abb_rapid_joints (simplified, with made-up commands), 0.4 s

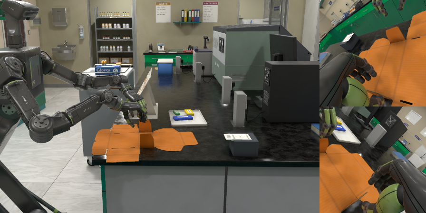R joints 38 37 -39 101 42 -51 11, 579 -133 137, 30 18 -94, 81 47 35, 36, tips 15 22 124, 21 72 126, 4 73 125, -12 72 122, -27 73 109. L joints 51 36 -52 86 71 -51 -18, 576 107 104, 14 -16 -98, -61 77 -21, 40, tips 15 -20 124, 21 -75 125, 4 -76 125, -12 -76 122, -27 -78 109. Torso joints 441. Base. Camera 568 -1660 600, 8 97 -25, 100 -8 -1
T_ROB_R: MoveAbsJ [38.1,36.6,-38.5,101.1,42.1,-51.0,11.4], v10, fine, tool0;
T_ROB_R: g_MoveTo 35.5;
T_ROB_R: Set_thumb [14.8,21.9,124.3];
T_ROB_R: Set_index [20.9,71.7,125.7];
T_ROB_R: Set_middle [4.1,73.2,125.1];
T_ROB_R: Set_ring [-12.4,71.5,121.8];
T_ROB_R: Set_little [-27.4,72.8,109.0];
T_ROB_L: MoveAbsJ [50.6,35.7,-52.2,86.2,71.0,-50.5,-18.2], v10, fine, tool0;
T_ROB_L: g_MoveTo 40.3;
T_ROB_L: Set_thumb [15.3,-20.0,123.7];
T_ROB_L: Set_index [20.9,-75.0,125.4];
T_ROB_L: Set_middle [4.2,-75.5,125.0];
T_ROB_L: Set_ring [-12.4,-75.9,121.7];
T_ROB_L: Set_little [-27.3,-78.1,109.0];
Set_torso [440.6];
Set_base [0.0,0.0,0.0];

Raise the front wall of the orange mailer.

T_ROB_R: MoveAbsJ [25.7,33.7,-37.9,122.1,16.7,-65.8,33.3], v300, fine, tool0;
T_ROB_R: g_MoveTo 29.7;
T_ROB_R: Set_thumb [15.0,24.0,124.4];
T_ROB_R: Set_index [20.9,69.8,125.2];
T_ROB_R: Set_middle [4.1,70.8,124.6];
T_ROB_R: Set_ring [-12.4,71.2,121.8];
T_ROB_R: Set_little [-27.3,72.1,109.0];
T_ROB_L: MoveAbsJ [53.4,25.4,-58.9,78.0,70.4,-56.7,-24.4], v300, fine, tool0;
T_ROB_L: g_MoveTo 41.5;
T_ROB_L: Set_thumb [15.3,-18.2,124.7];
T_ROB_L: Set_index [20.9,-75.7,125.3];
T_ROB_L: Set_middle [4.1,-75.1,124.9];
T_ROB_L: Set_ring [-12.4,-76.0,121.7];
T_ROB_L: Set_little [-27.2,-77.9,109.0];
Set_base [0.0,-0.1,0.0];
